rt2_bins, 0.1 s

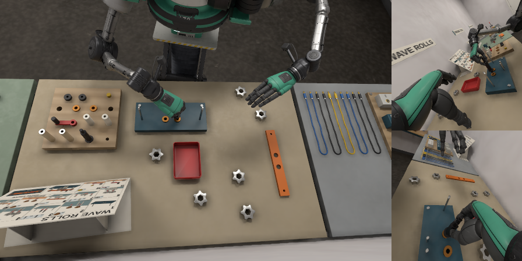R 380 17 130, -24 9 -97, 36 93 0, 6, tips 15 32 124, 15 61 125, 7 45 62, -10 42 56, -22 42 51. L 330 312 214, 32 -39 -87, -55 67 -50, 96, tips 15 12 123, 21 -106 124, 4 -106 125, -13 -107 122, -28 -104 102. Base. Camera 817 74 924, -41 3 -91, -13 99 9

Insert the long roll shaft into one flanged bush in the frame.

0 128 128 128 128 128 128 255 128 128 128 128 128 128 128 128 128 128 128 128 128 128 128 128 128 128 128 128 128 0 128 128 128 128 128 128 128 128 128 128 128 128 128 128 128 128 128 128
